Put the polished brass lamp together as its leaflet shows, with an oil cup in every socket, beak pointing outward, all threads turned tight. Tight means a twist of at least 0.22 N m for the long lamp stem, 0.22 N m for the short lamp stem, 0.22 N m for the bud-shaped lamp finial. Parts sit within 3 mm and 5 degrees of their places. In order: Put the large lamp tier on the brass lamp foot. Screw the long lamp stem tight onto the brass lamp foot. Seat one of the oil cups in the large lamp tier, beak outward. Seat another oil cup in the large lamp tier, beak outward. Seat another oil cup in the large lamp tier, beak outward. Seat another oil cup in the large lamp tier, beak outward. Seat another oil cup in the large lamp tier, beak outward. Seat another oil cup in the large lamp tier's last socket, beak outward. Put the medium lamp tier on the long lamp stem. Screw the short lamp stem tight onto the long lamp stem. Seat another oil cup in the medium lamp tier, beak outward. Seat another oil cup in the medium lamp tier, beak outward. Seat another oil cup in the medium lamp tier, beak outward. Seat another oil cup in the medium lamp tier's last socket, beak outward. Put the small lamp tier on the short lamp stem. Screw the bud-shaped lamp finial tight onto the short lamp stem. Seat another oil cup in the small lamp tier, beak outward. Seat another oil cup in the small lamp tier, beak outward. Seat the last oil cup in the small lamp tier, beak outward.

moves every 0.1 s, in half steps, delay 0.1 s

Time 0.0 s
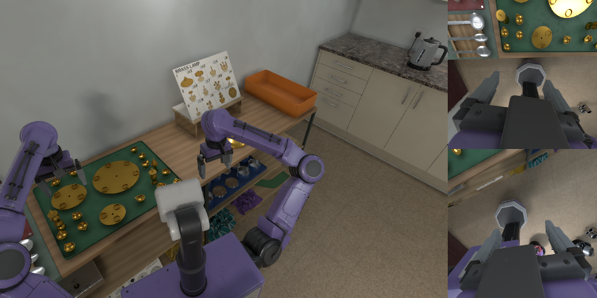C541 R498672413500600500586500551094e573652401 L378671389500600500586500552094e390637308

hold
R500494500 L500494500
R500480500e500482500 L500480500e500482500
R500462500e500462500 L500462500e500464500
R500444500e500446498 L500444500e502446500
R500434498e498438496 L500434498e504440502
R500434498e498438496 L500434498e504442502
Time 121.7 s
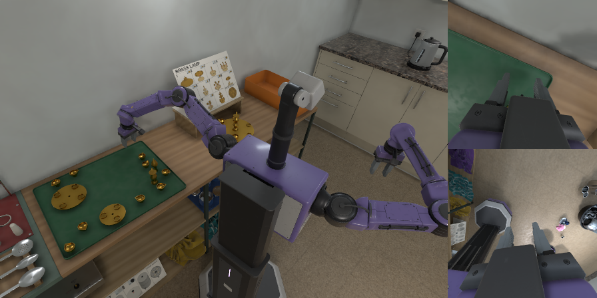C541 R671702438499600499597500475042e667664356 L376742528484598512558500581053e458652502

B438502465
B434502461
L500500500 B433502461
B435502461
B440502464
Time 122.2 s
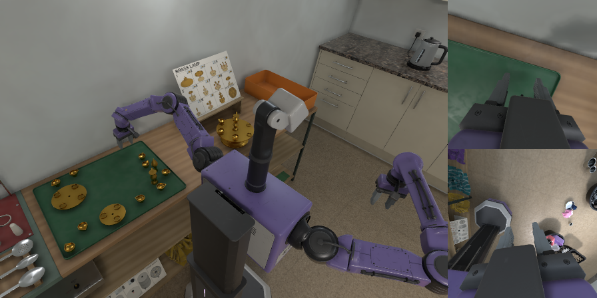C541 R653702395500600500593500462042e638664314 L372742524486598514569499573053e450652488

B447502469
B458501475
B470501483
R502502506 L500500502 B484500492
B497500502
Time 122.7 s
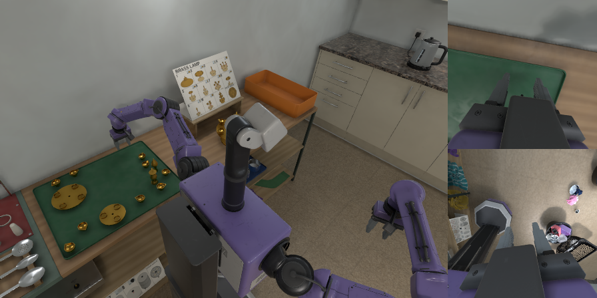C541 R639702371500600500589500455042e618664292 L370742522487598516574499567053e445652480

B507500517
B515501533
R502502506 L498502500 B520501549
L496502498 B525502560
R498500506 B528502568
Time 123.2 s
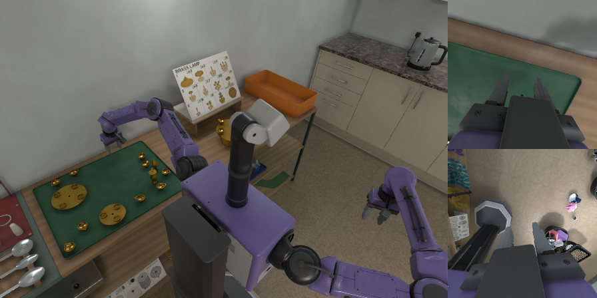C541 R642702394500600500594500467042e631664313 L355742509485598513565500576053e435652477

L498500498 B531502572
B530502571
B528502568
B525502560
B520501548
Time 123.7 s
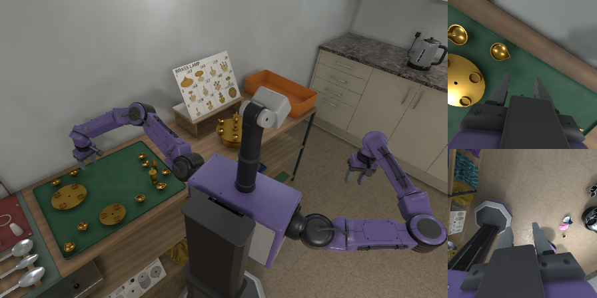C541 R641702435500600499599500489042e647663349 L335742481482598510546500589053e422652469

L500500500 B513501532
R502500496 L502498502 B506501516
R503498492 L502498502
hold
hold
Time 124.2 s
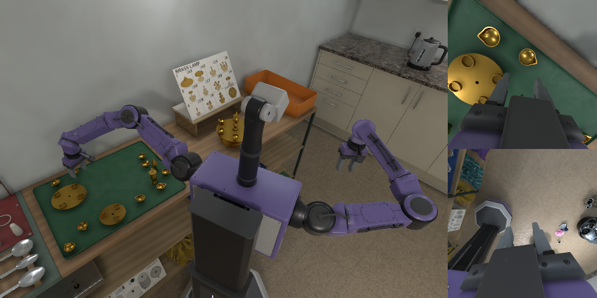C541 R638702448500600500600500497042e652664368 L330742471482598508539499592053e416652465

hold
hold
hold
hold
hold
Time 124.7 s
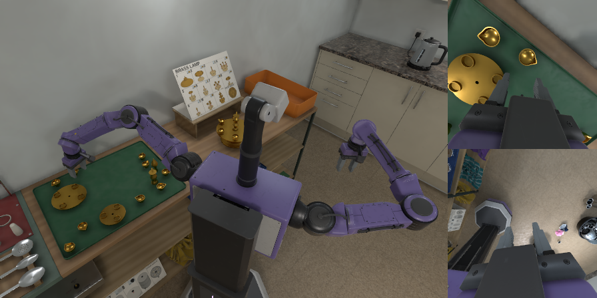C541 R638702449500600500600500497042e652664368 L330742471482598508539500592053e416652465

hold
L477500514 B500500500
L454500525
L436500535500500502500
L438502532e465574482
L456502523
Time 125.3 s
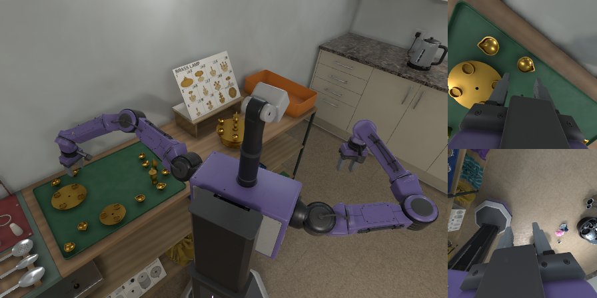C541 R638702449500600500600500497042e652664368 L323742475481598508539500592053e411661462

hold
hold
hold
hold
L500500500
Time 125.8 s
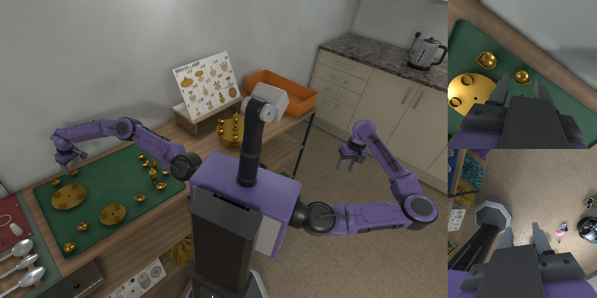C541 R638702449500600500600500497042e652664368 L319742477481598508539500592053e409665461

L500504500500486500500
L498510500500458500500
L498516500498430500500
L498518500500412500500
L498524500500414500500
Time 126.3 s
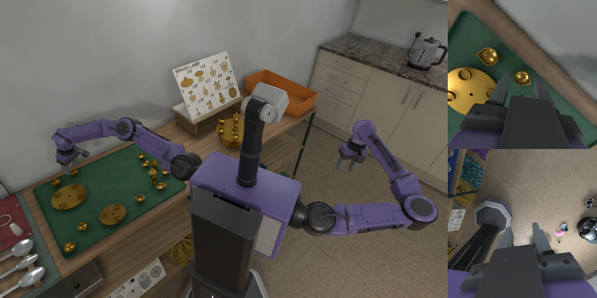C541 R638702449500600500600500497042e652664368 L319744477480598503516500599053e410667462

L498530500500430500500
L500536500500452500500
L500536500
L500530500
hold
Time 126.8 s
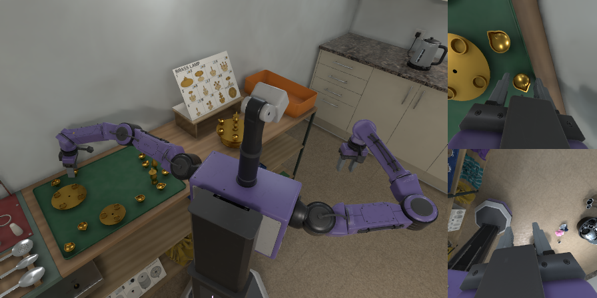C541 R638702449500600500600500497042e652664368 L319750477480598495477500597053e408673461

L500510500500500500460
L500504500500500500460
L500502500500500500464
hold
hold
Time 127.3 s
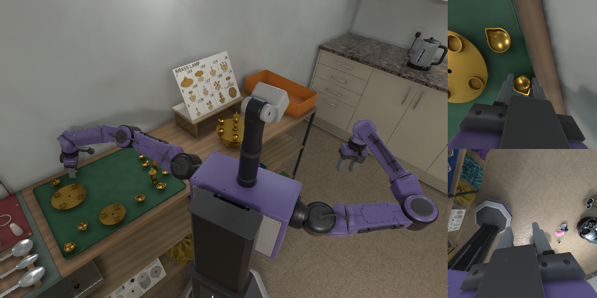C541 R638702449500600500600500497042e652664368 L319752477480598495476500597036e408674460

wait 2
L500484500
L504466504
L525448514502504500500
L554442526500508500500
L589438542500512500500
L620440556500518500500
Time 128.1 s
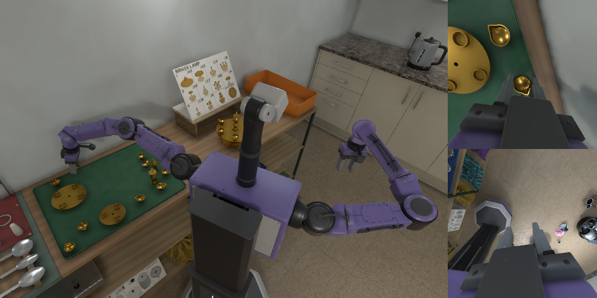C541 R638702449500600500600500497042e652664368 L323744480480598496479499598036e411667465

L641444566500522500500
L651448569498524498500
L655454569498526498500
L657456567498528498500e629422531
L659460567500530498500
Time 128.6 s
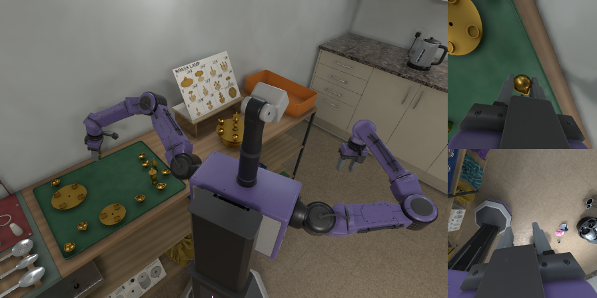C541 R638702449500600500600500497042e652664368 L350734493478598499494499600036e433645477

L661462565500530498500
L661464565500530498500
L663466563498532498500
L663470563498532498500
L663472561498534498500e621466479
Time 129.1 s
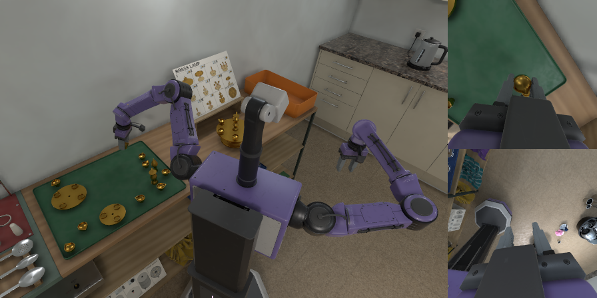C541 R638702449500600500600500497042e652664368 L382726506479598504515500599036e459631479

L663474559500534498500e618472472
L665476559500534498500
L666478556500534498500
L668480554500536498500
L668484552500536498500
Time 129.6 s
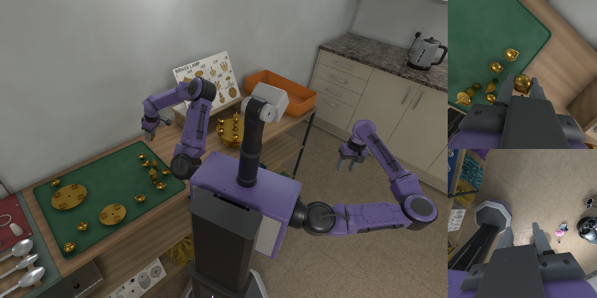C541 R638702449500600500600500497042e652664368 L414722518480598508537500593036e483626473

L668486552500536498500
L668488550500536498500e585504456
L670490550500536500500e571502455
L672494548500536500500e543490455
L674496546500536498500e511478459
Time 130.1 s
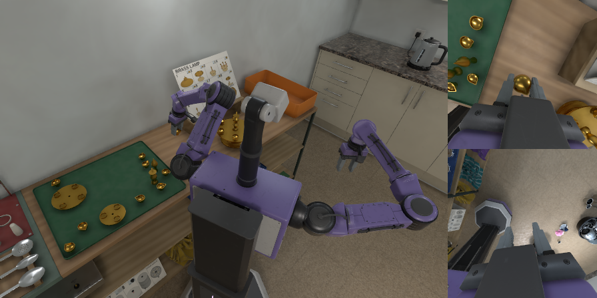C541 R638702449500600500600500497042e652663368 L448719528483598512559500581036e501625464

L674496544500534498500e494476468
L672498544500534498500e490482479
L673500542500534498500e493492492
L675502542500534498500e496500502
L675506538502532498500e505510512
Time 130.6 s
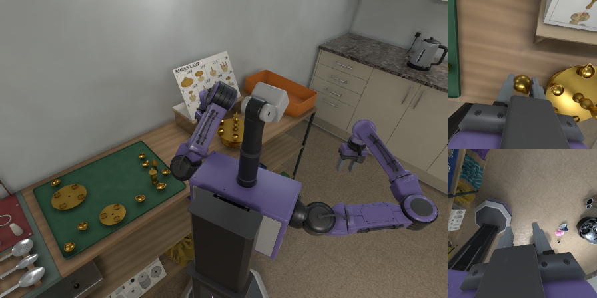C541 R638702449500600500600500497042e652664368 L485719538486598516577501563036e502622458

L675508536502530498500e510520521
L675514534502528498500e516528527
L673516532500528498500e520538535
L670522528500526498500e527548538
L664524526500524498500e527556542
